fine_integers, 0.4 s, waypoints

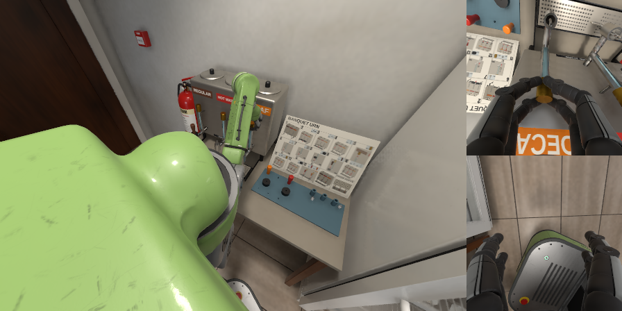R 224 -234 436, -3 -15 -99, -89 -45 9, 126, tips 18 -74 147, 18 74 147, -18 74 147, -18 -74 147. L 487 576 1044, 37 25 -89, -57 82 -1, 0, tips 21 5 144, 18 -11 147, -18 -9 146, -18 10 146. Base. Head 58 46. Camera 75 71 1501, 37 59 -72, 85 -53 0
22420,-23379,43595,25579,-15632,803,12610,1844,-7390,14665,1842,7378,14668,-1842,7377,14668,-1842,-7373,14670,48740,57640,104390,-8141,25647,1804,18,2085,480,14388,1842,-1138,14698,-1842,-941,14553,-1842,1042,14620,0,0,0,10172,7969

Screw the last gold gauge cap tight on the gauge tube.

22413,-23399,43588,25576,-15630,805,12610,1844,-7381,14669,1842,7362,14675,-1842,7362,14674,-1842,-7362,14674,48737,57734,104429,-404,26661,-16,48,1852,-370,14015,1842,1050,13625,-1842,548,13776,-1842,-843,13702,-15,5,1,10168,7969
